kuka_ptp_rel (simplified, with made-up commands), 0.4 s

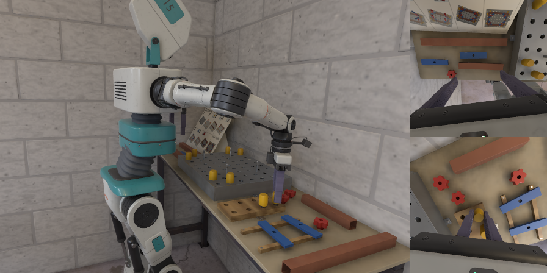R joints 71 94 -88 110 -95 74 -123, 331 -486 50, 0 0 -100, -64 -77 0, 29. L joints 114 71 -112 132 97 -86 60, 329 280 158, 0 0 -100, 0 -100 0, 128. Torso joints 389. Base. Camera -353 -1058 424, 54 82 -19, 84 -54 3

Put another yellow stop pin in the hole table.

R: PTP_REL {A1 2.39, A2 0.66, A3 4.22, A4 1.29, A5 2.17, A6 6.23, A7 0.22}
R: GRIP(0.0)
L: PTP_REL {A1 -0.02, A2 0.03, A3 -0.02, A4 -0.04, A5 -0.02, A6 0.02, A7 -0.06}
